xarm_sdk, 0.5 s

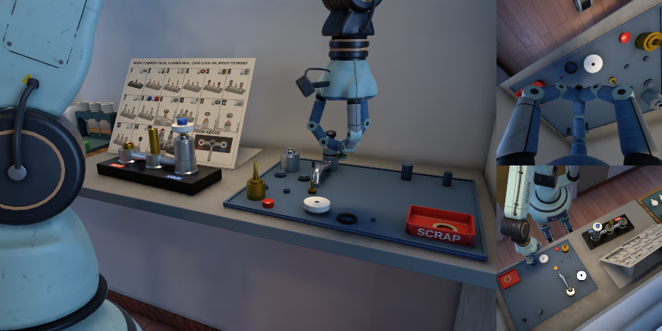R 334 -254 129, 0 1 -100, 83 56 1, 1, tips 0 -9 132, 7 4 132, -8 5 132. Base. Camera -257 -404 308, 83 46 -32, 48 -88 -2
arm.set_servo_cartesian([334.4, -253.5, 129.3, 179.6, -0.4, 124.1])
arm.set_gripper_position(7)
arm.move_thumb(0.0, -9.2, 131.5)
arm.move_index(6.5, 3.7, 132.0)
arm.move_middle(-8.0, 4.5, 131.8)
base.move(0.0, 0.0, 0.0)

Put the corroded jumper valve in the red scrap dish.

arm.set_servo_cartesian([347.7, -369.7, 105.6, 180.0, 0.1, 120.1])
arm.set_gripper_position(3)
arm.move_thumb(0.0, -5.4, 128.8)
arm.move_index(1.4, 0.6, 128.5)
arm.move_middle(-2.5, 1.2, 128.2)
base.move(-0.1, 0.0, 0.0)
